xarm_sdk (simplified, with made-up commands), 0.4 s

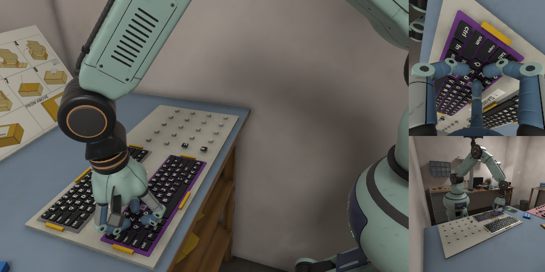R 445 195 14, -6 -13 -99, 100 2 -6, 25, tips 0 -21 132, 17 9 129, -18 10 132. Base. Camera 180 513 435, 31 -80 -52, -94 -35 -2
arm.set_servo_cartesian([444.8, 195.1, 13.6, -176.3, 7.2, 91.7])
arm.set_gripper_position(148)
arm.move_thumb(0.0, -20.9, 132.3)
arm.move_index(17.0, 9.0, 129.0)
arm.move_middle(-18.2, 10.3, 132.2)
base.move(0.0, 0.0, 0.0)

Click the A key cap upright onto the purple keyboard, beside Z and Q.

arm.set_servo_cartesian([443.2, 193.2, 16.6, -175.9, 7.5, 91.7])
arm.set_gripper_position(160)
arm.move_thumb(0.0, -21.1, 132.8)
arm.move_index(19.1, 12.2, 136.0)
arm.move_middle(-18.1, 10.4, 133.1)
base.move(0.0, -0.1, 0.0)
